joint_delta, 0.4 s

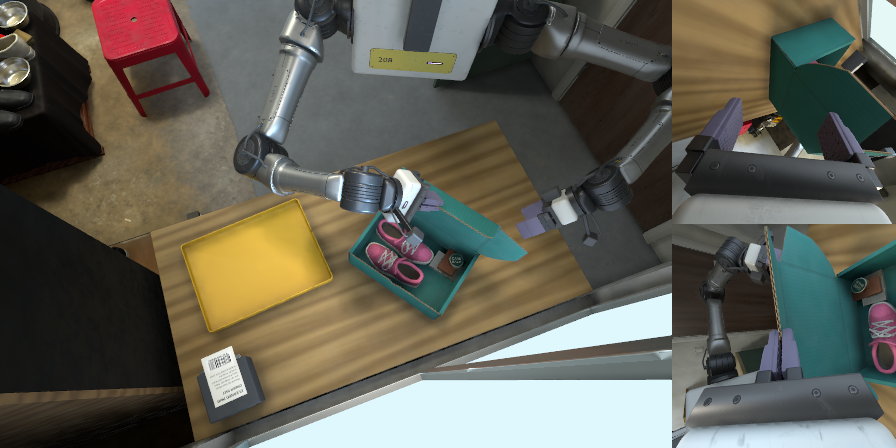R joints 67 20 -49 99 -76 72 30, 488 49 313, -19 85 -49, 56 -32 -77, 2. L joints 88 78 -97 117 -61 45 -109, 459 295 177, 24 -70 -68, 65 -40 64, 93. Torso joints 290. Base. Camera 849 -101 1111, -34 -5 -94, -10 99 -2

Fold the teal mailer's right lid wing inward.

R419493537473580462503498 L501501500503498501504500 B500500500
